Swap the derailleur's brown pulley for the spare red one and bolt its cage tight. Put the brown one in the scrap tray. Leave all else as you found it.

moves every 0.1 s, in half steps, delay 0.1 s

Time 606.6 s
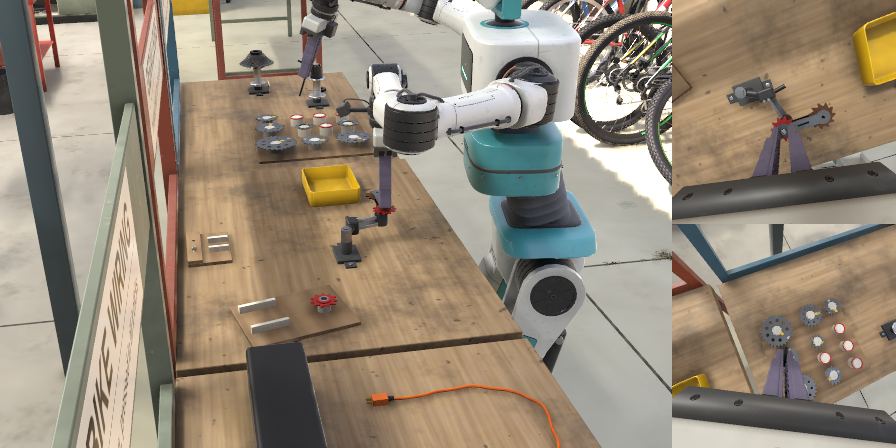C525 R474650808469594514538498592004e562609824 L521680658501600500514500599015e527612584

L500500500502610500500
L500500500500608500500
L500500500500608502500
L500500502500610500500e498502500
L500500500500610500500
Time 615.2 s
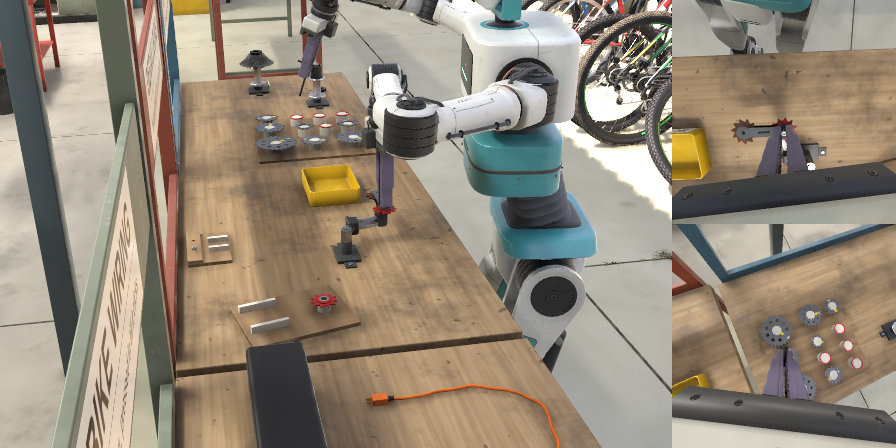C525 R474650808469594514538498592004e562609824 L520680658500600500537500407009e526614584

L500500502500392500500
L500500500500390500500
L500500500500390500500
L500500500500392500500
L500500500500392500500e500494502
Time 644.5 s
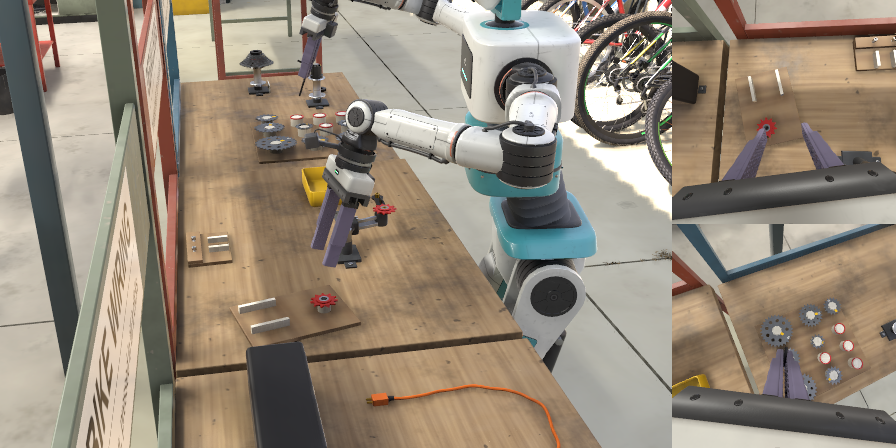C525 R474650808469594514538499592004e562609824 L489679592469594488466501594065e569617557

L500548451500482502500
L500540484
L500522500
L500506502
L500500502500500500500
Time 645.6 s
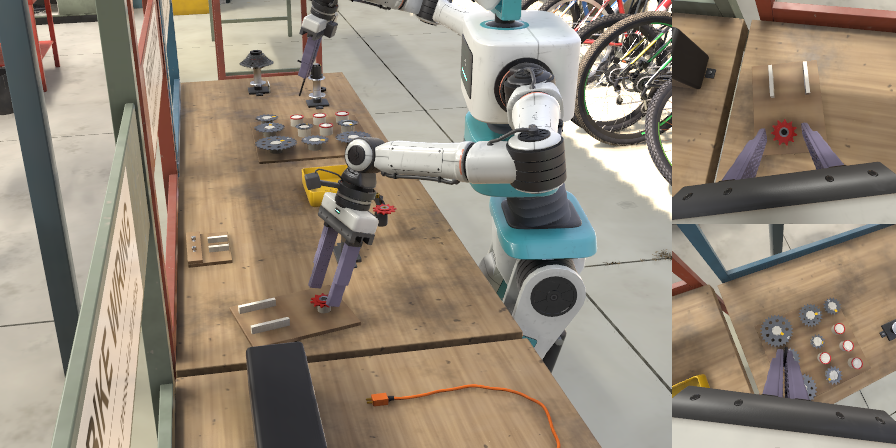C525 R474650808469594514538498592004e562609824 L488693584469594485456500590065e573618556

L500516500
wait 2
L500500500500500500460
L500500500500500500460
L500500500500500500460
hold
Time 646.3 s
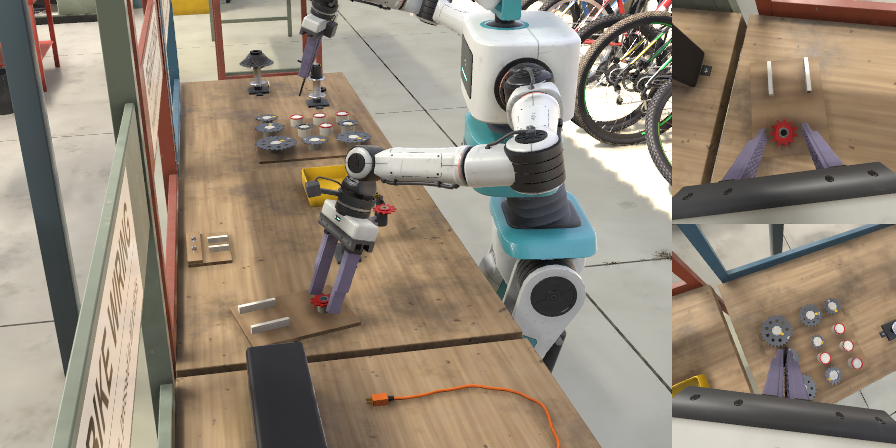C525 R474650808469594514538498592004e562609824 L488696584469594485456500590054e572619556

L500500500500500500460
L500500500500500500490
L500500500500500500490
L500500500500500500490
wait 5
L500480500
L501458504
L502430517500506500500
L503412536499516498500
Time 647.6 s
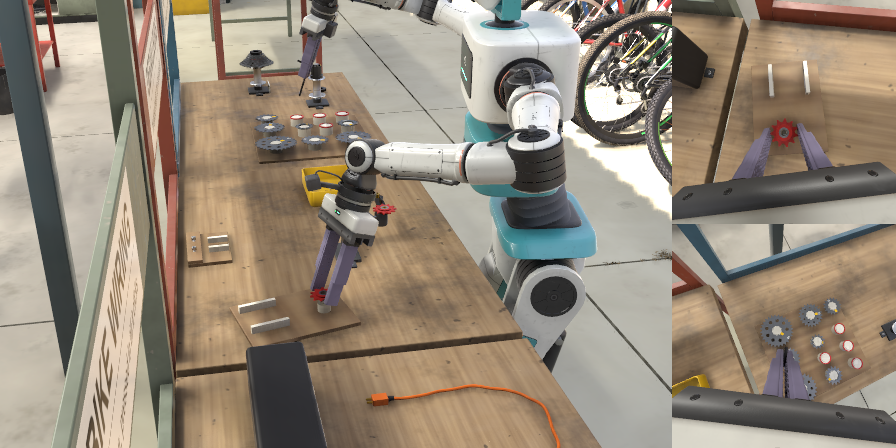C525 R474650808469594515538498592004e562609824 L488691584469594485456500590048e573618556

L507424572495530497500
Re502500500 L508452607493544496500e452488510
L507470626495552497500
L504476629495554497500
L504486631494552499500
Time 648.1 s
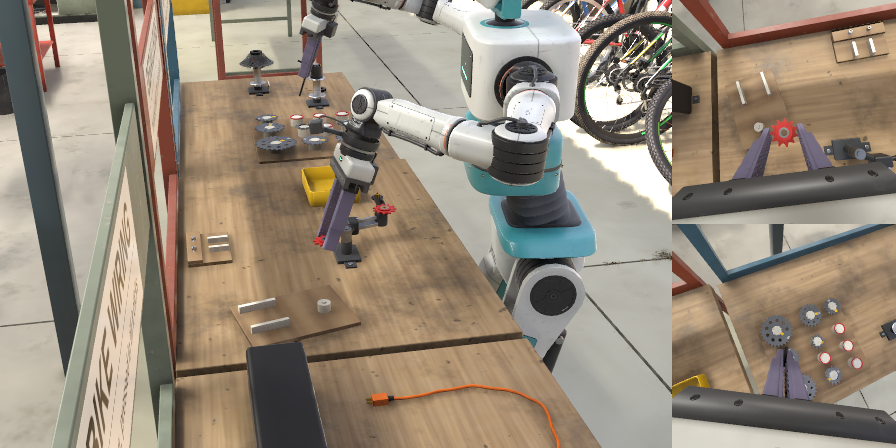C525 R474650808469594515538498592004e562609824 L490674606467594491486505599048e564616558

Re502500500 L501490632496552499500e414490538
L506496631499552498500e419490541
L515498630500552498500e424492549
L534500626502554499500
L554500621505554497500
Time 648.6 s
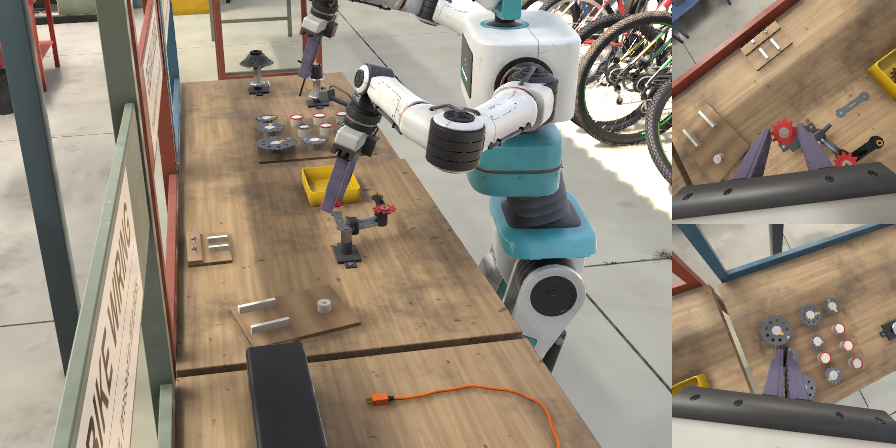C525 R474650808469594515538498592004e562610824 L493672642467594504536509593048e541614570

L570498613507552496500
L581502605510550494500
L578516590510546494500e467510533
L566530573509538496500e474516529
L539540543507522498500
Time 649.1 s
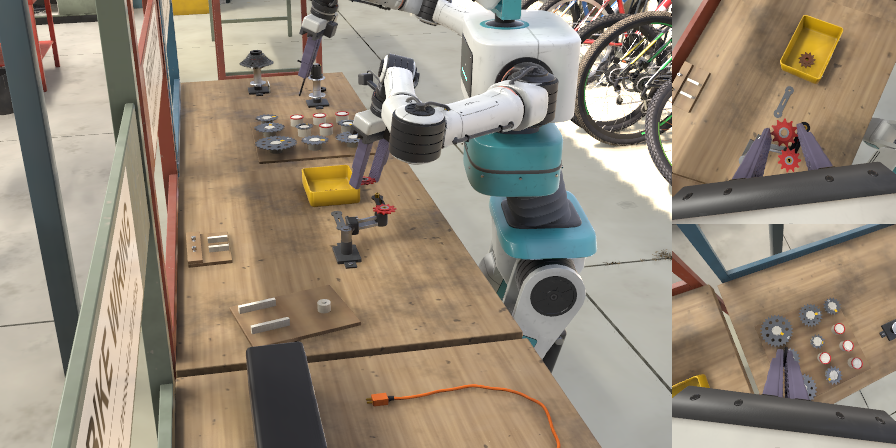C525 R474650808469594514538498592004e562609824 L512673672477595523575503566048e528615581

L513540516
L501522502
hold
hold
hold
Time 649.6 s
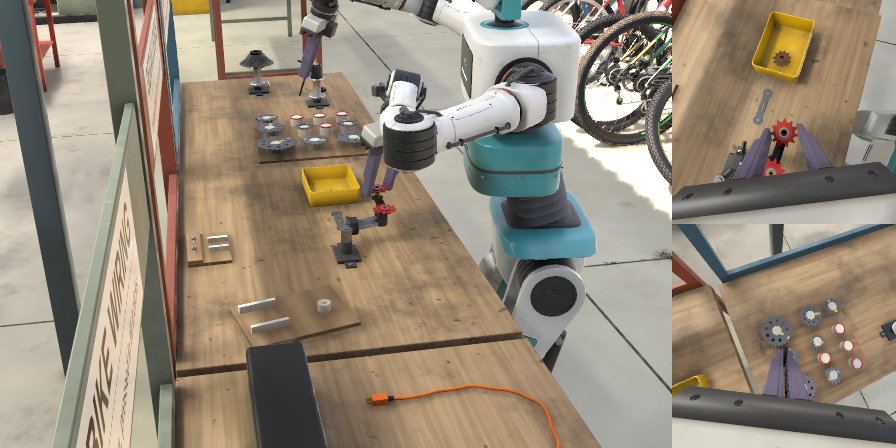C525 R474650808469594514538498592004e562610824 L517680677480594528581500558048e526619584

L499506498
L499512498
L500514500
L500510500
hold
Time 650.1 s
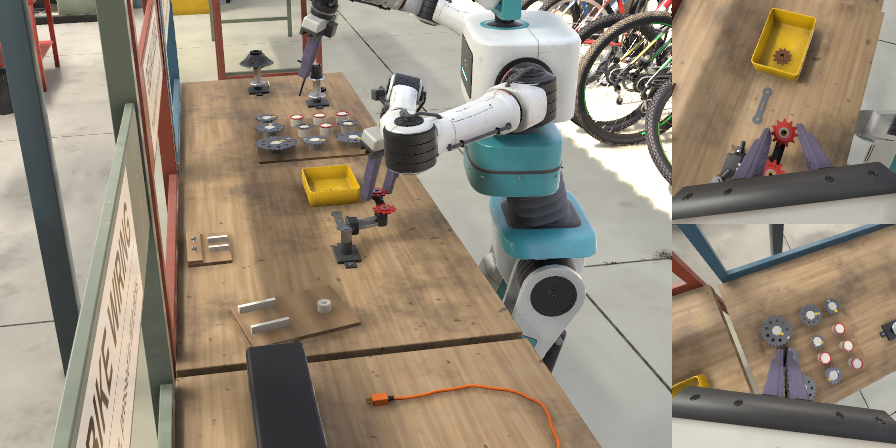C525 R474650808469594514538498592004e562610824 L517683677480594528581500558048e527620583

L500502500
hold
hold
L500504500
L500508500500502500512
hold
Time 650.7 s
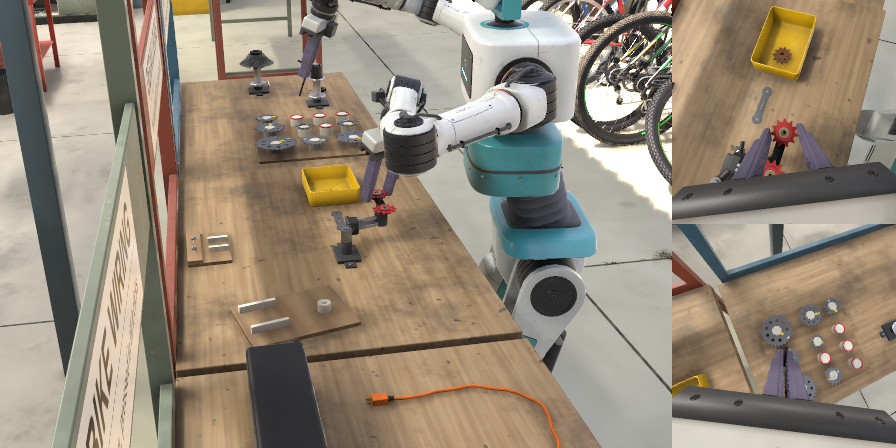C525 R474650808469594514538498592004e562610824 L517684677480594528581500558048e527621583

L500502500
hold
hold
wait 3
L500482500
L496464501498502500470
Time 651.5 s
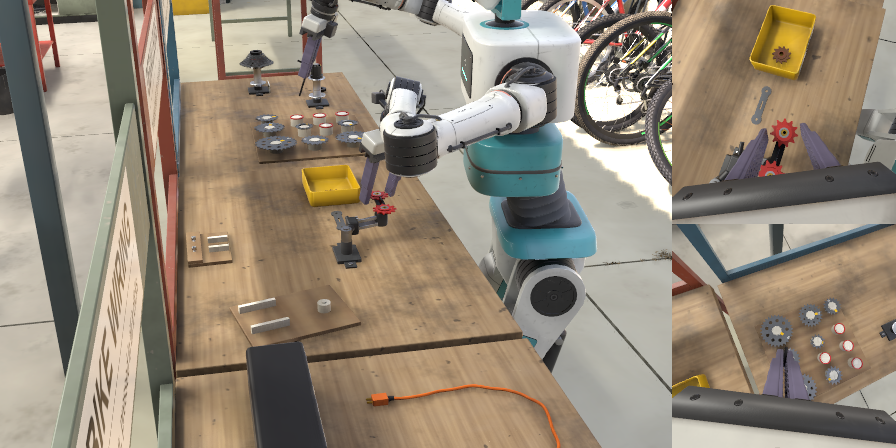C525 R474650808469594514538498592004e562610824 L517684677481594528582500558060e527622583

L478448507490512498500
L455442513479524495500
L432462524468542490500
L418494531461552484500
L428526525467546483500
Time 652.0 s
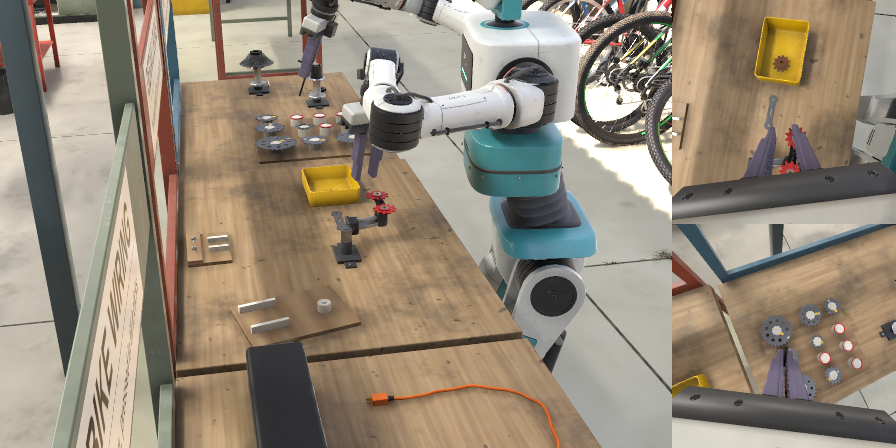C525 R474650808469594515538498592004e562610824 L508672680489598516591504541030e519613594

L447548515478532488500
L472562505491516496500
L489564501
L498566500
L500564498500500502500
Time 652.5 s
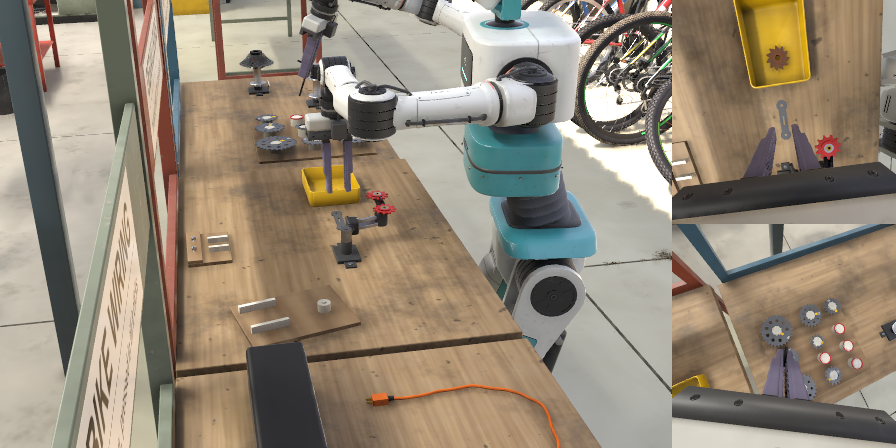C525 R474650808469594514538498592004e562610824 L496684685501600500599499517030e512616611

L500554500
L500540500e500510502
Re500496500 L500522500e500504500
hold
hold
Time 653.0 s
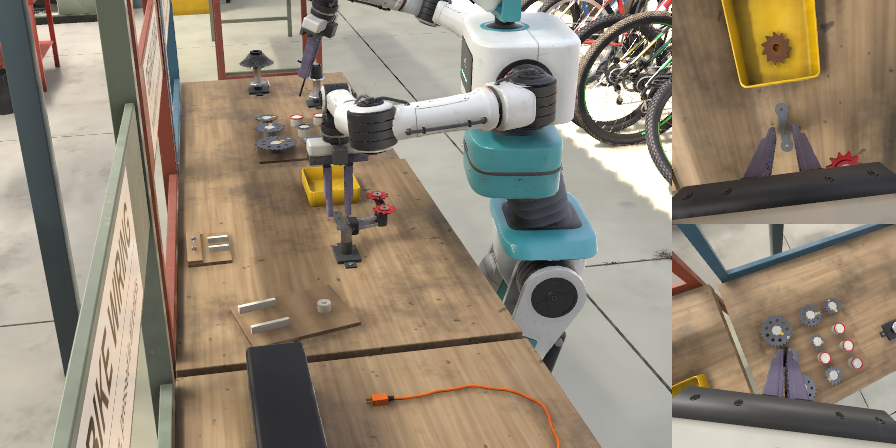C525 R474650808469594515538498592004e562610824 L496697685500600500599500517030e512622612

hold
L500510500
L500518500
L502522500
L502518500
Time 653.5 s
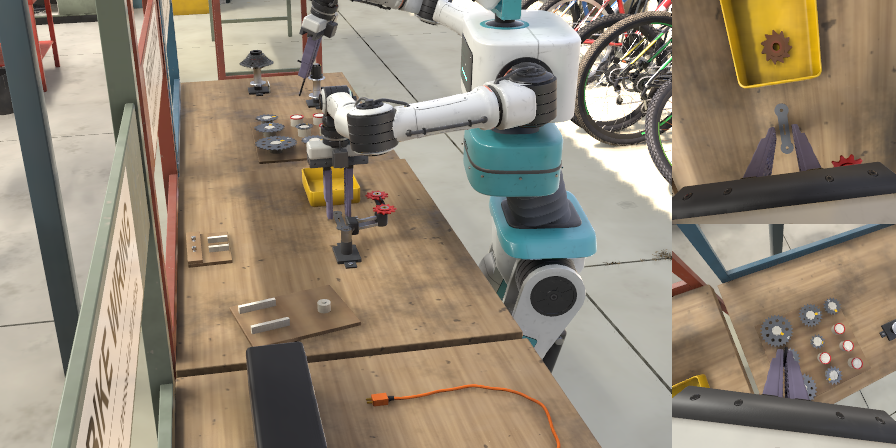C525 R474650808469594514538498592004e562609824 L496699685500600500599500517030e512623612

L500510500
hold
L500502500500500500470
hold
hold
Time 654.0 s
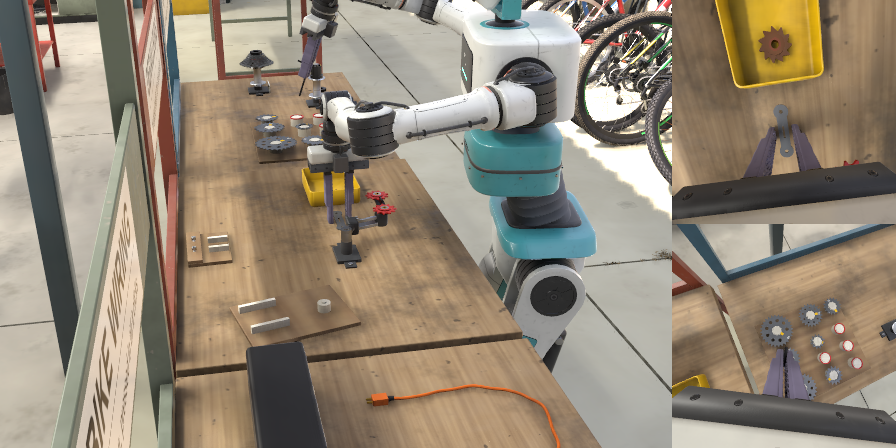C525 R474650808469594514538498592004e562609824 L496701685500600500599500517030e512624612

hold
hold
hold
L500484498
L500462498
L498426500
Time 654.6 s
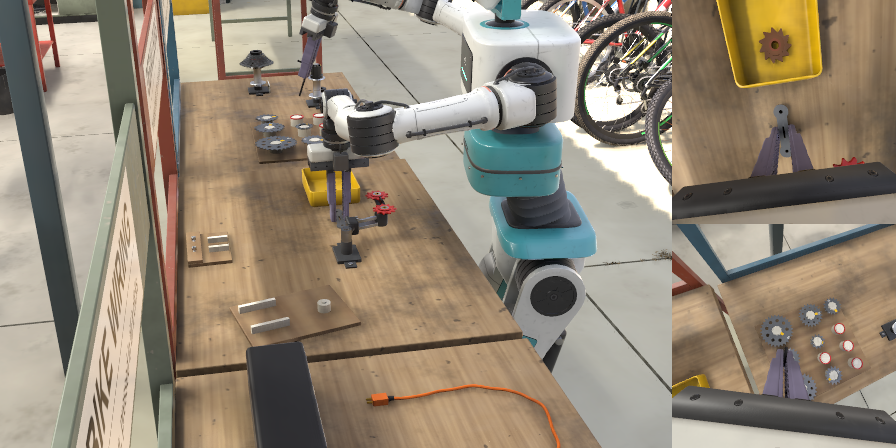C525 R474650808469594514538498592004e562609824 L496699684500600500599500517017e512623612

L502400499
L512388493
L530396479
L561430456
L586470437
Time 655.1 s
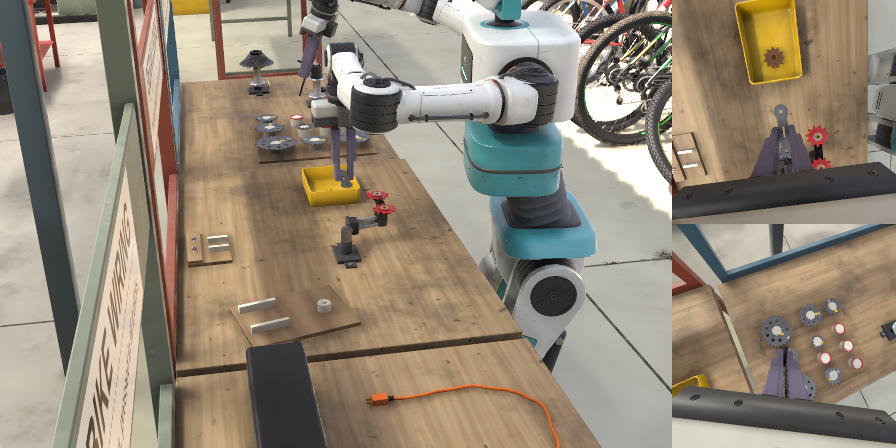C525 R474650808469594514538499592004e562609824 L501673681499600500599501516017e513611608

L589504436
L576524445
L545536468
L518538488e506512491
Re500500500 L504526499
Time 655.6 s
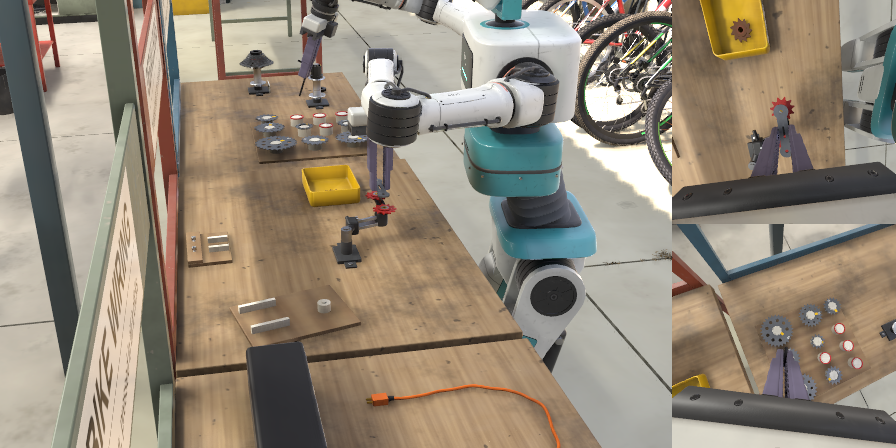C525 R474650808469594514538498592004e562609824 L519676668500600500599500516017e520612593

hold
hold
hold
L500510500
L500516500
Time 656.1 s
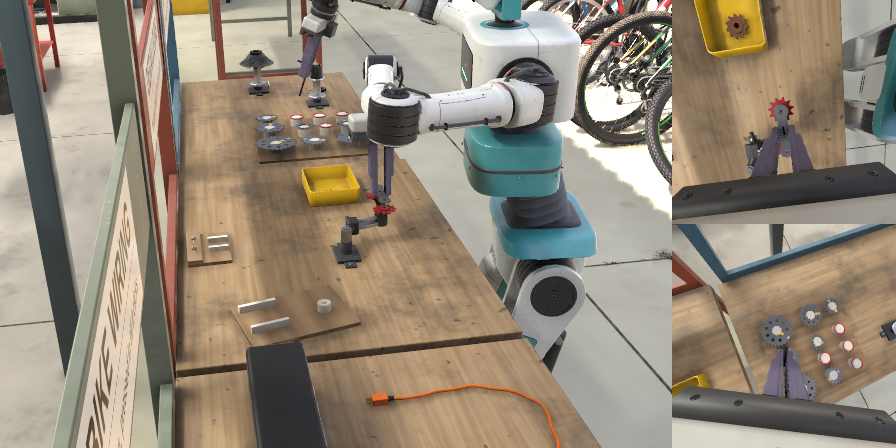C525 R474650808469594514538498592004e562609824 L519678668500600500599500517017e520612593

L500516498
L500514500
L500508500
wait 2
L500502500
L500502500500500500511
hold
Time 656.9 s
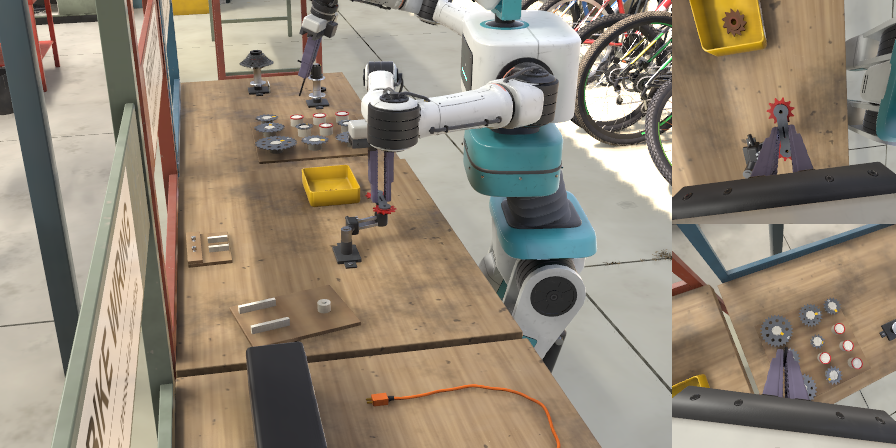C525 R474650808469594514538498592004e562609824 L519682668500600500599500517017e520614593

hold
hold
hold
hold
L498482500
L490464498501496502489
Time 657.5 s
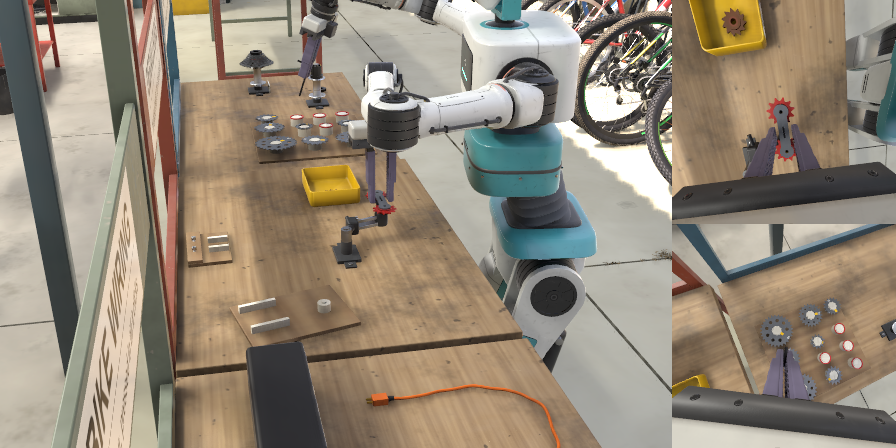C525 R474650808469594514538498592004e562609824 L519682668500600500599500517028e520614593

L457456489505486514500
L421460480508472525500
L391474472513462530500
L374488468519456532500
L369496463518452527500
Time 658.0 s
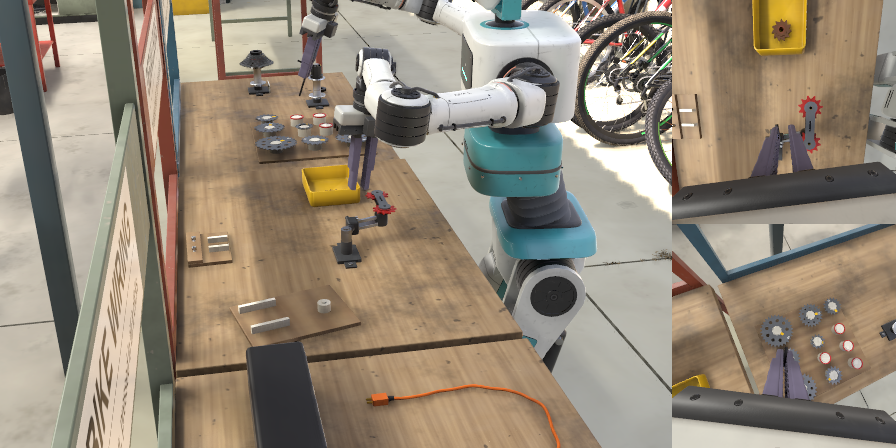C525 R474650808469594514538499592004e562609824 L503673664484599505593513535017e524610586

L372498461515450520500
L375500464516446510500
L375504462516444504500e488506514
L377510463515444500500e479504526
L377516463515444500500
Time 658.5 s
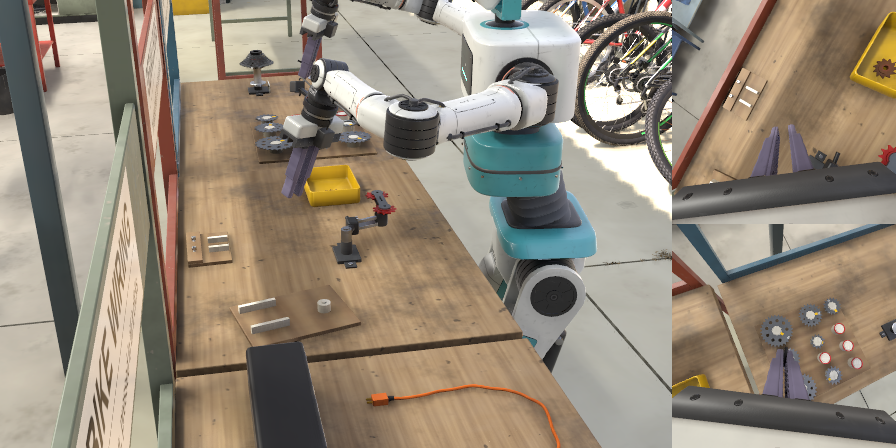C525 R474650808469594515538498592004e562609824 L468672654467594507562516577017e526614584

L379526463515444500500
L383534464516446500500
L398548470514452502500
L419558477510462502500
L453556488506478501500
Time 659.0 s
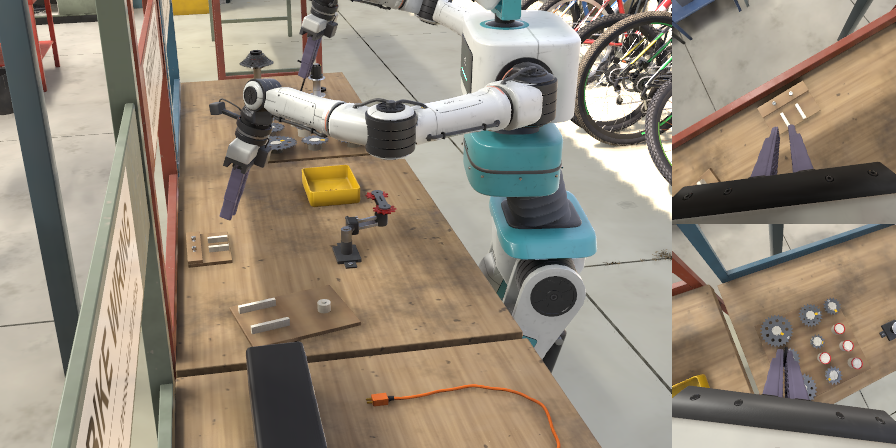C525 R474650808469594515538498592004e562609824 L437680644467594503517503598017e518619596

L484544498
L498526501500498502500
hold
hold
hold
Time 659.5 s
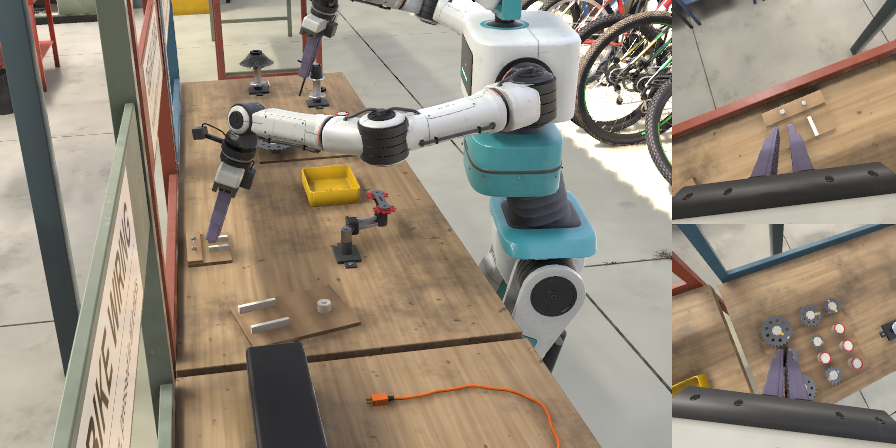C525 R474650808469594514538498592004e562609824 L431690643466594502507500600017e516623600

L475502502
L450506504
L447510507
L458512504
L477516500
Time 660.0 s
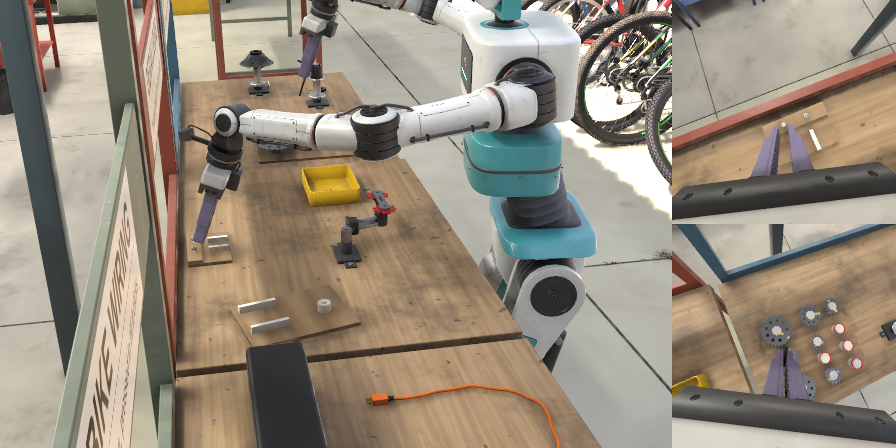C525 R474650808469594515538498592004e562609824 L422691644466594502507500600017e513624610

L492522500
L498522501
L500520500
L500512500
hold
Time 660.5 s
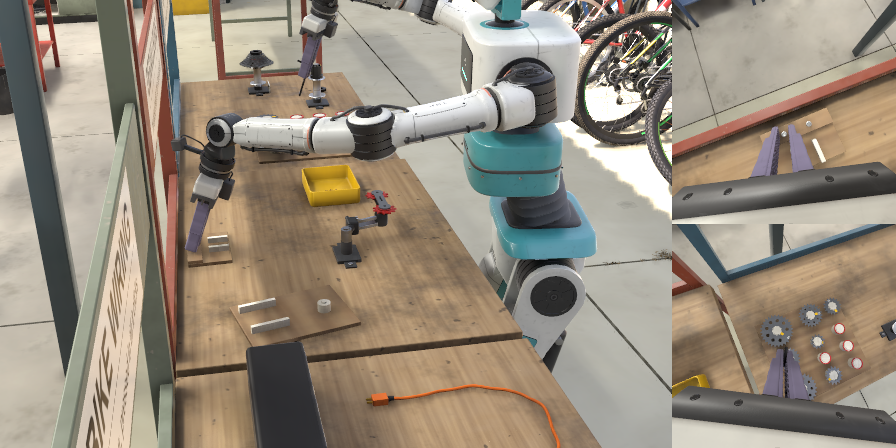C525 R474650808469594514538498592004e562609824 L420696644466594502507500600017e512626615

hold
L500500500500500500483
hold
hold
hold
hold
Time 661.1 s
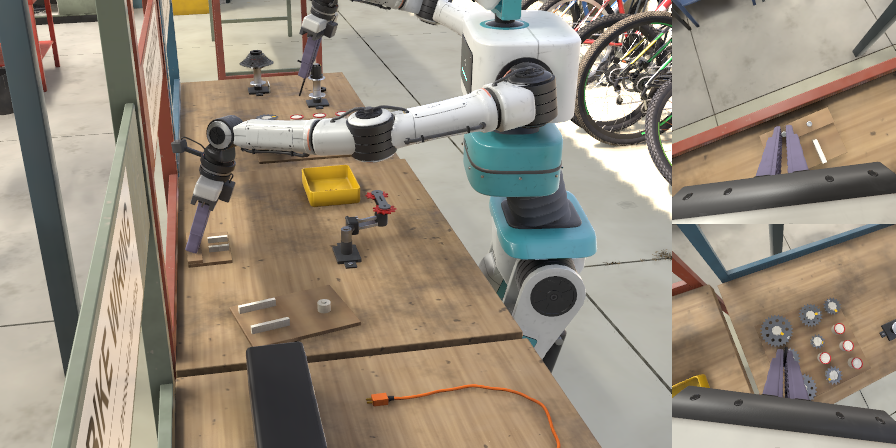C525 R474650808469594514538498592004e562609824 L419697644466594502507500600009e512626615

hold
L500482500
L506464501500506500500
L531450510492528500500
L561448522483552502500
L583456531477574502500
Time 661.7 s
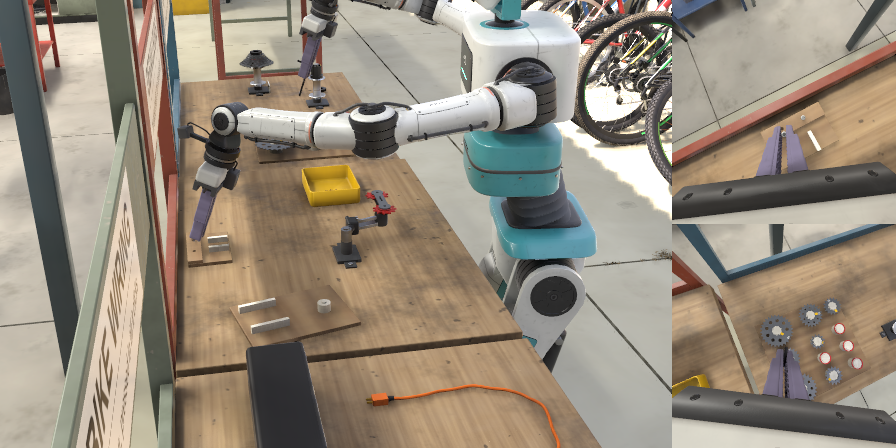C525 R474650808469594514538499592004e562609824 L424688645465594503521505598009e513623610

L598470535471588501500
L604476539469592500500
L608478540471594501500
Re500498500 L609476540470594503500e524472461
L613474541470592503500
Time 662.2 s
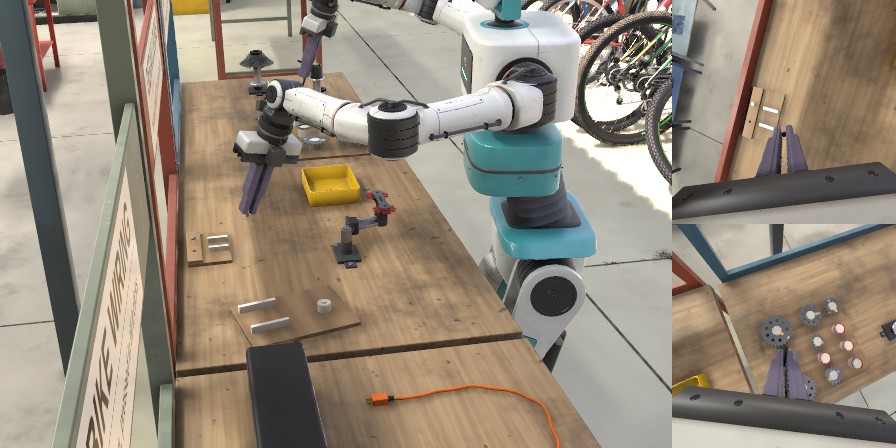C525 R474650808469594514538498592004e562609824 L451680655465594506584528547009e520617593

L615472544473590501500
L615472544478588498500
L617474542484584490500
L619476543489580479500
L615480542493570469500
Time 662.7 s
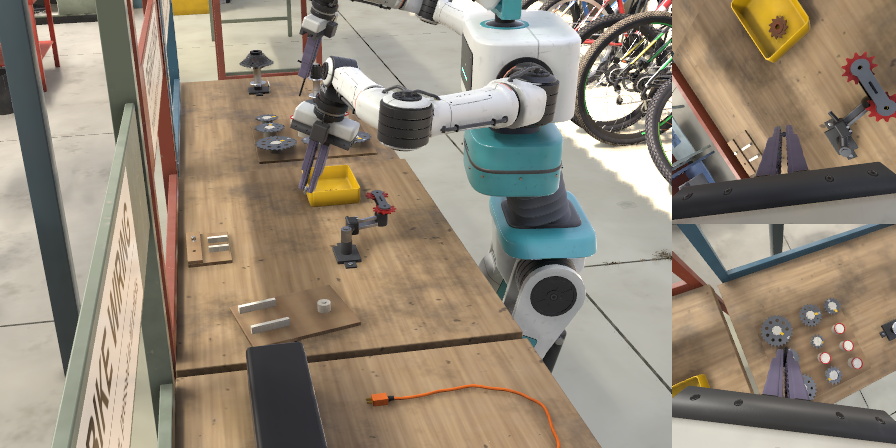C525 R474650808469594514538498592004e562609824 L483672666474596513589529465009e524611586

L608482538497560464500
L600484536502552459500e484496523
L595488532508548459500
L585504530511542464500
L570522524510534469500
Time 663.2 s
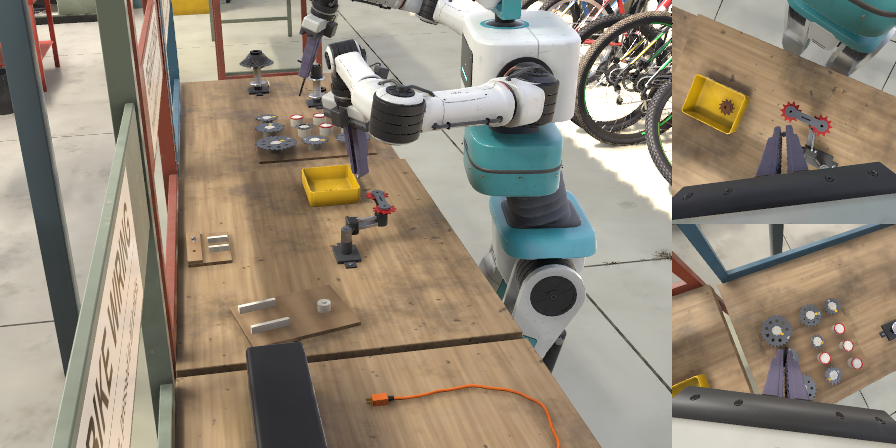C525 R474650808469594514538498592004e562609824 L510668675515597518564504424009e522610591

L542532515507520481500
L515534506
L502522500
L500508500
hold
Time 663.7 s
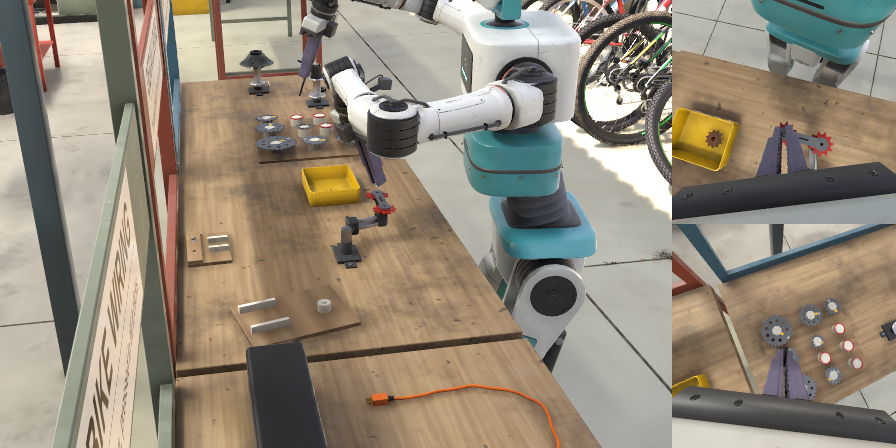C525 R474650808469594514538498592004e562609824 L518675678529594519555500416009e520617593

hold
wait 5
L500510500
L500518500
L500520498
L500516498
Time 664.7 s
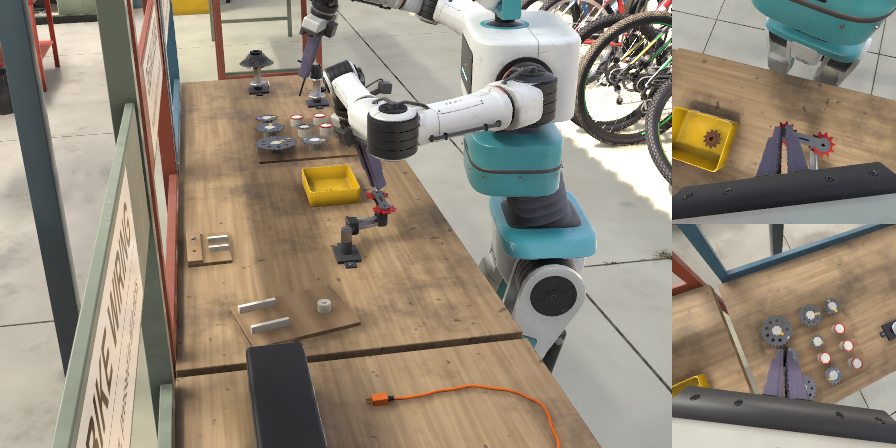C525 R474650808469594514538498592004e562609824 L518678678528594519555500416009e520618593

L500510500
hold
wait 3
L500500500500500500510
L500500500500500500507
hold
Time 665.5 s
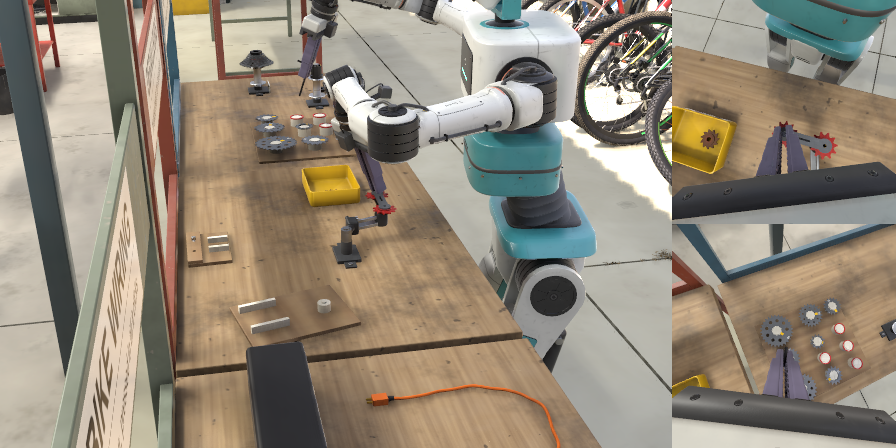C525 R474650808469594514538498592004e562609824 L518680678528594519555500416009e520619593

hold
L500500500500494500500
L498500500497460503500
L498500501495422505500e524484463
L498500501493404504500
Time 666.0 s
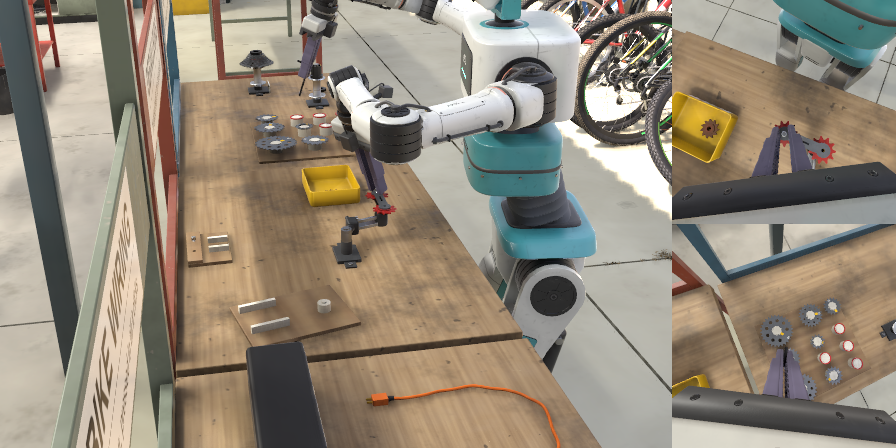C525 R474650808469594514538498592004e562609824 L518680678522595523571500430016e521619591

L498500501493400504500
L496502501491400502500
L496502499492400500500
L498500500492400498500e487480517
Re498502500 L498500500491400496500
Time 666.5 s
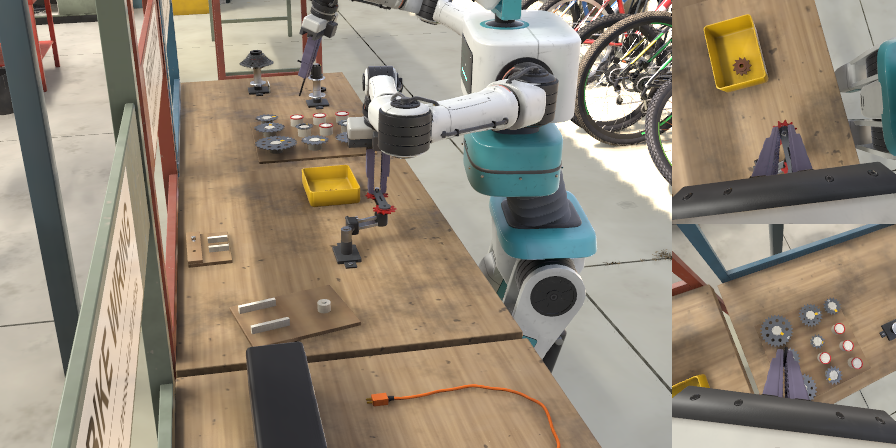C525 R474650808469594514538498592004e562609824 L517680678496597524599500516016e524614586

L499502498491400496500e474480539
L499502498493400494500
L500500498496400493500
L500500498496400491500
L499500498496400491500e482490539
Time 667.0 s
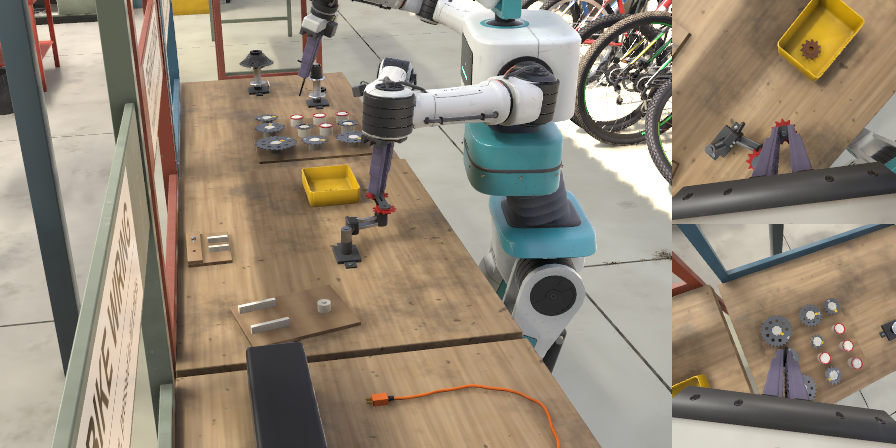C525 R474650808469594515538498592004e562609824 L517680677486599508546500589016e518610596

L500500498498400491500
L502500499501400490500
L502500500502402490500
L500502498504402491500e499498504
L502502500506400493500
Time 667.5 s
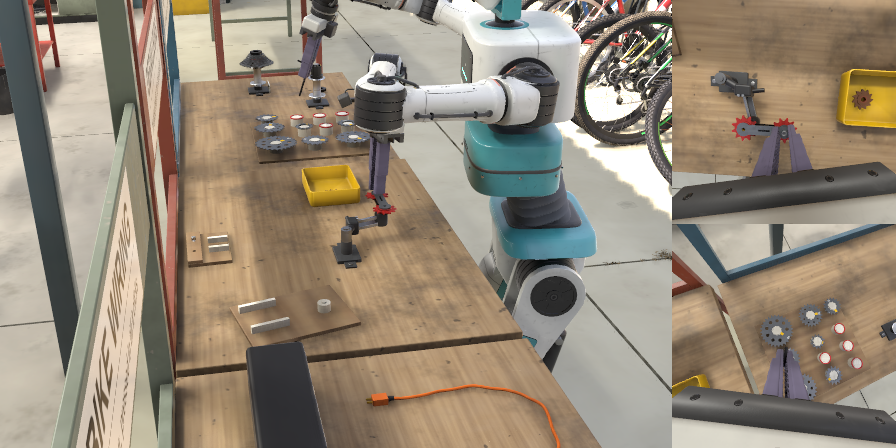C525 R474650808469594514538498592004e562609824 L517680677494600497455500589016e515609604

L502500500506400493500
L502500500508408494484
L500500500505442497500
L500500500
hold
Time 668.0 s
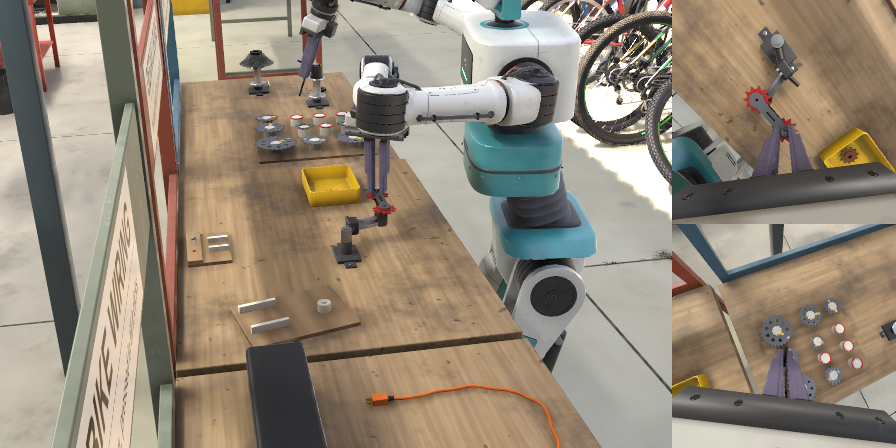C525 R474650808469594514538498592004e562609824 L517681677500600500407500536016e516610602

hold
hold
hold
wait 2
L500502500500508500500
L500502500500548500500
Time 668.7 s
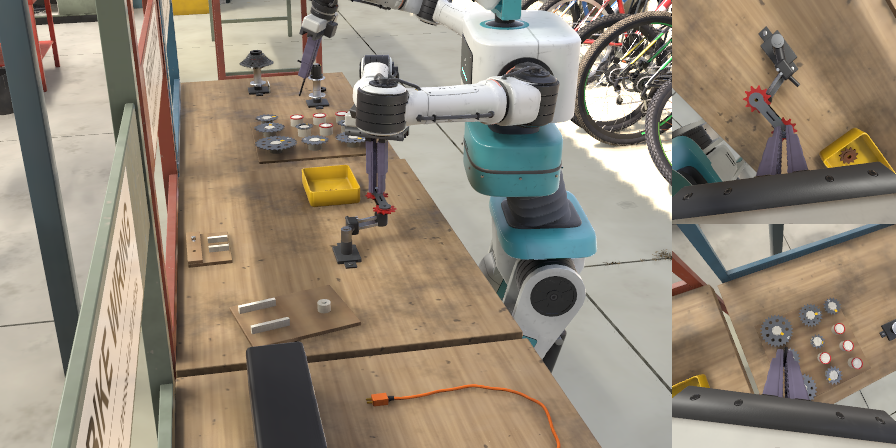C525 R474650808469594514538498592004e562609824 L517680677500600500407500537009e516610602

L500502500500592500500
L500502500500612500500
L500502500500616500500
L500502500500616500500e500502500
L500502500500618500500
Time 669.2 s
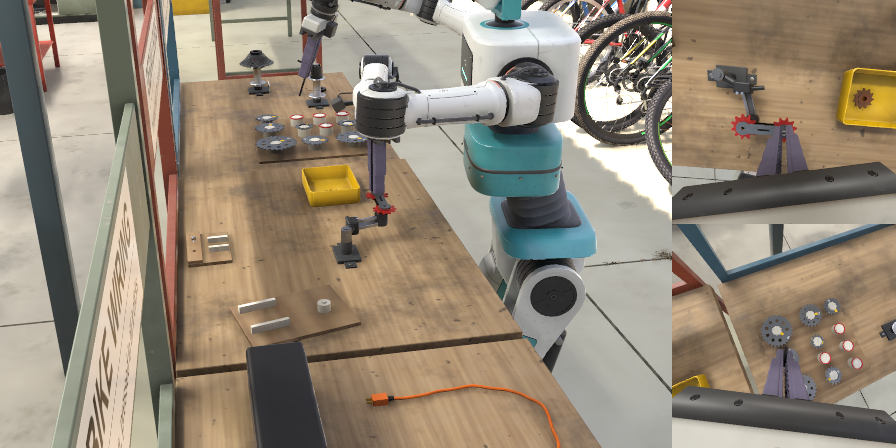C525 R474650808469594514538498592004e562609824 L517681677500600500471500596009e516612602

L500502500500618500500
L500502500500616500500
L500502500500616502500
L500502500500616502500e500498502
L500502500500616500500
